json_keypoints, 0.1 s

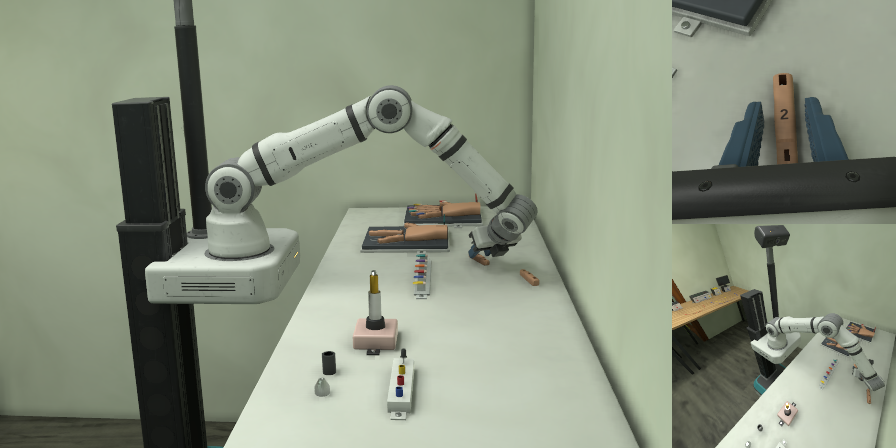R 630 180 26, -34 71 -61, 90 44 0, 32. Base. Camera 561 -1678 581, -15 96 -25, 99 14 -4
{"arm": {"points": [671.6, 94.5, 99.3, 606.7, 168.6, 25.9, 653.8, 191.5, 26.1]}, "base": [0.0, 0.0, 0.000]}

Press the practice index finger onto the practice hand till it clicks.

{"arm": {"points": [669.7, 98.9, 95.3, 604.8, 172.9, 21.8, 652.0, 195.9, 22.0]}, "base": [0.1, -0.1, -0.001]}
